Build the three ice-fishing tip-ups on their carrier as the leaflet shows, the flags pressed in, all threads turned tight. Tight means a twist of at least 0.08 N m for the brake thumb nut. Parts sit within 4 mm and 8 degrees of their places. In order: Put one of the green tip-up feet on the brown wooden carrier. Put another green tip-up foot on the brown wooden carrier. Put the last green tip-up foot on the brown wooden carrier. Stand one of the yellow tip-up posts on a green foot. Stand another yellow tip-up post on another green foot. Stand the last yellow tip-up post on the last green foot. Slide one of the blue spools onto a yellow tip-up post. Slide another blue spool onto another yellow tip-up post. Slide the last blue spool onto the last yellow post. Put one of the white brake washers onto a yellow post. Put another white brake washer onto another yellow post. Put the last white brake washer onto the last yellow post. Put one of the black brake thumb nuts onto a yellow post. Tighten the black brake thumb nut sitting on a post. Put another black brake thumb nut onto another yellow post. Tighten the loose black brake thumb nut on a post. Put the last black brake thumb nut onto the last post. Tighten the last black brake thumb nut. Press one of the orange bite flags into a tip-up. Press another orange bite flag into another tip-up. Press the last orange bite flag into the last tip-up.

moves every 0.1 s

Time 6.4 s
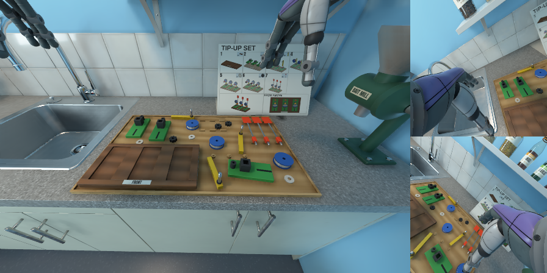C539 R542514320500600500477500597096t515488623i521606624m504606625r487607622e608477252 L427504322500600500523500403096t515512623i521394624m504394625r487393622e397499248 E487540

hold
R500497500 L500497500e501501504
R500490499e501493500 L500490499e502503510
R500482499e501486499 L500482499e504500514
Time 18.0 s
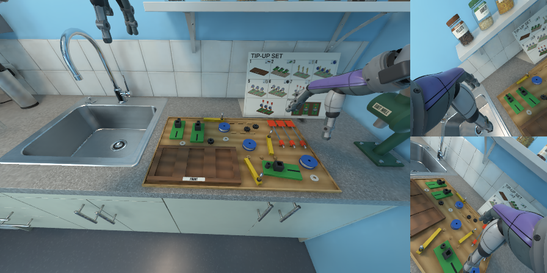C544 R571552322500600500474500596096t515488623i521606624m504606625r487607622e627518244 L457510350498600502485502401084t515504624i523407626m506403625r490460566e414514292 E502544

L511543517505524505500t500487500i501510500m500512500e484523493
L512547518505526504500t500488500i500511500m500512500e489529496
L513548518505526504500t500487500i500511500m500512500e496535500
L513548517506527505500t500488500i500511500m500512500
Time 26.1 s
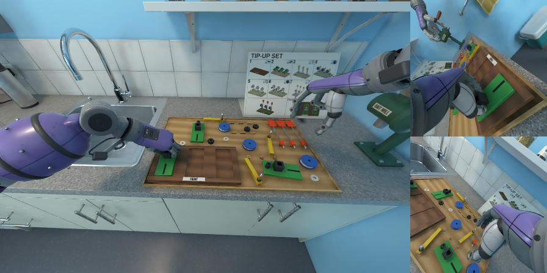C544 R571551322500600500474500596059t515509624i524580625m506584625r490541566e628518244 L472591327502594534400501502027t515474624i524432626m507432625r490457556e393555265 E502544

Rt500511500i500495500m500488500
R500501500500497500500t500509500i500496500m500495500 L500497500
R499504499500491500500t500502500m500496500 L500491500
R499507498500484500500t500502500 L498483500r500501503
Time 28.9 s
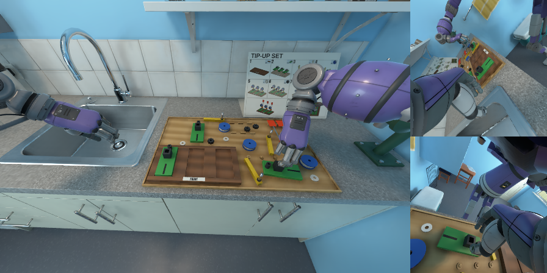C544 R567583317499600501464500407036t515521624i524573625m506572625r490541566e608527279 L425574328502594534400501502033t515477624i524429626m507429625r490460566e381537246 E502544

R500508500500482499500
R500505500500488499500
hold
R500501499500499500500
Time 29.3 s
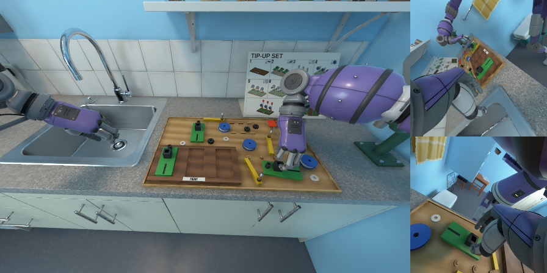C544 R567586317500600500483500402036t515521624i524573625m506572625r490541566e605528282 L425574328502594534400501502033t515477624i524429626m507429625r490460566e381537246 E502544

hold
R500500500
R499505500
R499514500
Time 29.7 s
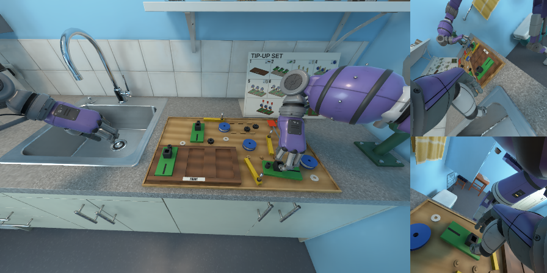C544 R567587317500600500483500402036t515521624i524573625m506572625r490541566e605528282 L425574328502594534400501502033t515477624i524429626m507429625r490460566e381537246 E502544

R499519500t500505500i500495500m500495500e498505502
R499517500
R500511500i500495500m500495500
Rt500504500i500495500m500495500
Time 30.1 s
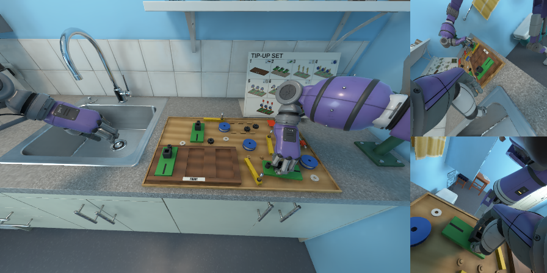C544 R566593317500600500483500402027t515526624i524568625m506567625r490541566e604530282 L425574328502594534400501502033t515477624i524429626m507429625r490460566e381537246 E502544

Ri500495500m500495500
R500500500t500501500i500494500m500495500
Rt500504499i500498499m500498499
Rt501512497i499496498m500496498r500500498
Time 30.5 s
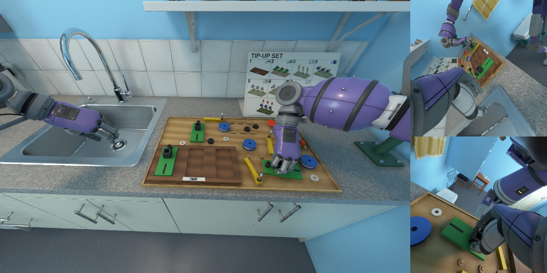C544 R566594317500600500482500402023t515526624i524564625m506564626r490541565e604531282 L425574328502594534400501502033t515477624i524429626m507429625r490460566e381537246 E502544

Rt502519494i499493497m500494496r500500497
Rt502519495m500493497r500500497
Ri499491498m500491497r500500497
R500497500500501500500r500500497
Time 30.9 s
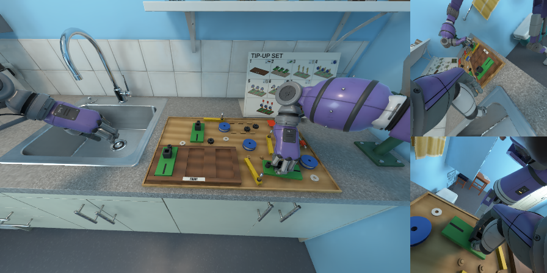C544 R566594317500600500482500402021t516528624i524564625m507564625r490541561e604531282 L425574328502594534400501502033t515477624i524429626m507429625r490460566e381537246 E502544

R499492501500503500500t501517495
R496484501500508500500r500501497
R492476502500515500500
R485473504500521500500
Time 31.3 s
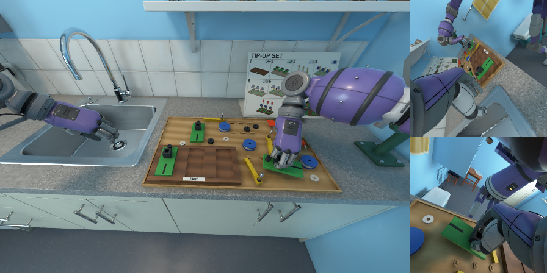C544 R564586317500600501466501406021t515528624i524564626m507564625r490542558e605529281 L425574328502594534400501502033t515477624i524429626m507429625r490460566e381537246 E502544

R477477505500524500500r500501498e500490500
R470480506500525501500e498490502
R466485507500526501500
R465490507500526501500
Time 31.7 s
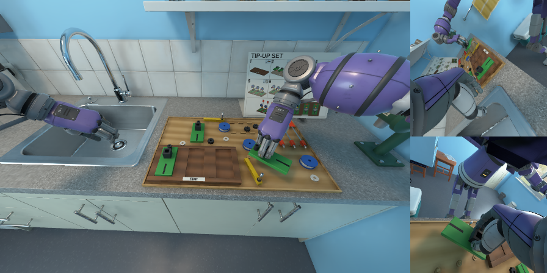C544 R553579320500600500438500422021t515528624i524564626m507564625r490542556e605525281 L425574328502594534400501502033t515477624i524429626m507429625r490460566e381537246 E502544

R464493507500526500500
R463496507500526500500e497496502
R463499507500526501500e497495502
R464503507500526501500
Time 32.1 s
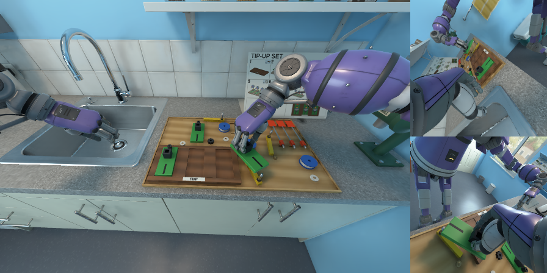C544 R535577323500600500410500456021t515528624i524564626m507564625r490542556e604524283 L425574328502594534400501502033t515477624i524429626m507429625r490460566e381537246 E502544

R465507507501526501500
R468512506501525501500
R473517504500523501500
R481520503500520500500e499499501
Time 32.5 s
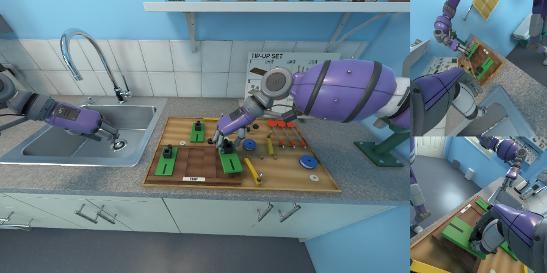C544 R522583325500600499400500490021t515528624i524564626m507564625r490542556e602524284 L425574328502594534400501502033t515477624i524429626m507429625r490460566e381537246 E502544

R489518502501515500500
R496512501501509500500
R499505500
R500502500500501500500
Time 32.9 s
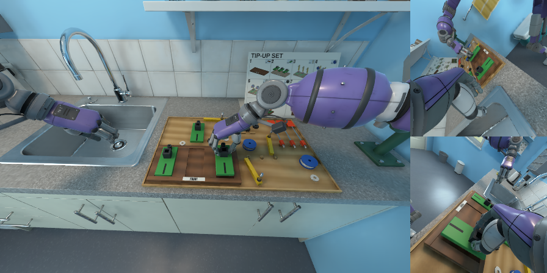C544 R520586326500600500400500502021t515528624i524564626m507564625r490542556e602524284 L425574328502594534400501502033t515477624i524429626m507429625r490460566e381537246 E502544

Rt502518495m499491496r500501499
hold
R501500500
R502501500500501501500
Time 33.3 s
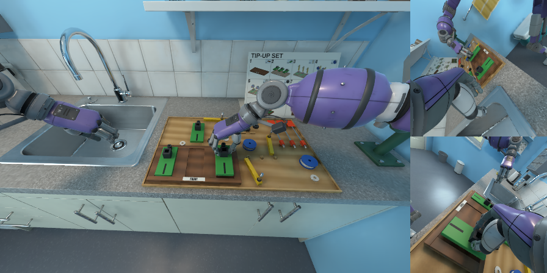C544 R521587326500600500400500502021t516528624i524564626m506564625r490543556e602524284 L425574328502594534400501502033t515477624i524429626m507429625r490460566e381537246 E502544

R502502500499501501500
R502502499
R501502500499501500500
R501503500
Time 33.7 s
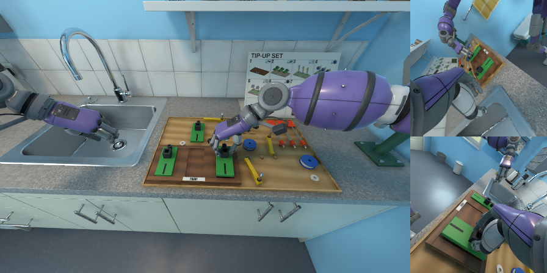C544 R521588326499600499400499504021t516528624i524564626m506564625r490543556e603525284 L425574328502594534400501502033t515477624i524429626m507429625r490460566e381537246 E502544

R500504500
R500504500
R500505500
R500506500
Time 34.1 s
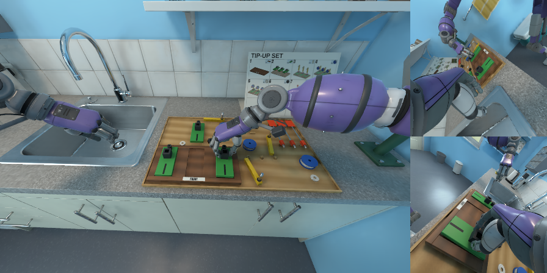C544 R521590326499600499400499504021t515528624i524564626m506564625r490543556e602526284 L425574328502594534400501502033t515477624i524429626m507429625r490460566e381537246 E502544

R500505499
hold
R500501500
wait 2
R500501500500499500500t501509498i499495499m500496499
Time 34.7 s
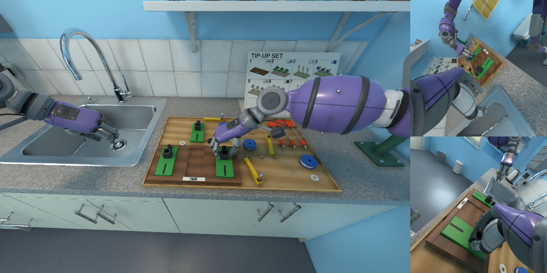C544 R521590326499600499400499504021t515528624i524564626m506564625r490543556e602526284 L425574328502594534400501502033t515477624i524429626m507429625r490460566e381537246 E502544

Rt501500500i500499500m500499500
Rt500499500i500501500m500501500
Rt500499500i500502500m500502500
Rt500499500i500502500m500502500
Rt500498500i500503500m500503500
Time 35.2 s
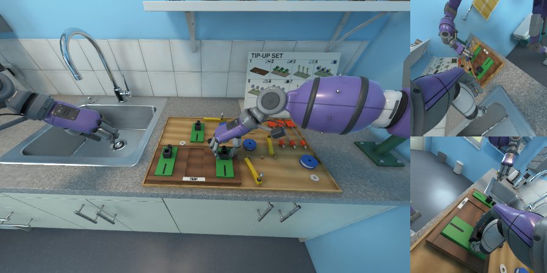C544 R521591326499600499400499503026t516526624i524566626m506566625r490543556e602526284 L425574328502594534400501502033t515477624i524429626m507429625r490460566e381537246 E502544

Rt500496500i500505500m500505500r500498504
R500499500t500498500i500502500m500502500r500497506
R500494500t500497500i500504500m500504500r500497507
R499487501r500499506
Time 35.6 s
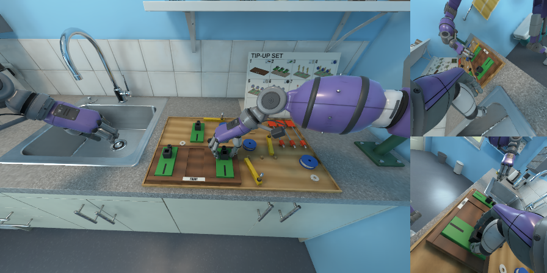C544 R521590326499600499400499503032t516523624i524570626m506570625r490540561e602526284 L425574328502594534400501502033t515477624i524429626m507429625r490460566e381537246 E502544

R498480503502501500500r500500504
R496476506504501500500e497485501
R491479514506500500500r500500501
R485486524507500499500r500500501
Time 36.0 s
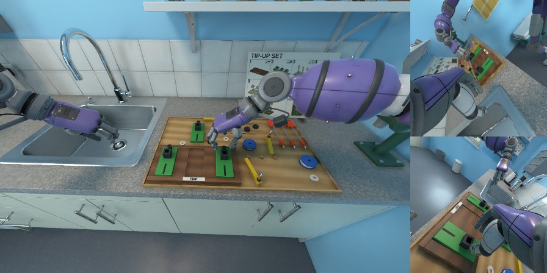C544 R519581329499600504400499504036t515521624i524573626m507572625r490540565e601521285 L425574328502594534400501502033t515477624i524429626m507429625r490460566e381537246 E502544

R479493534508500499500
R475497542510500500500e469498520
R473500545511500500500
R472500546512500499500
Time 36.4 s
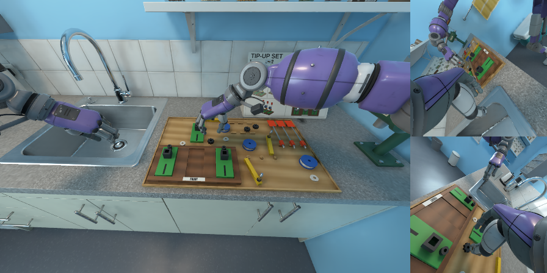C544 R509579347500598517400499504036t515521624i524573626m507572625r490540566e589521293 L425574328502594534400501502033t515477624i524429626m507429625r490460566e381537246 E502544

R473503545511500499500
R476505541511500499500
R481510532509501500500
R487514522508501500500
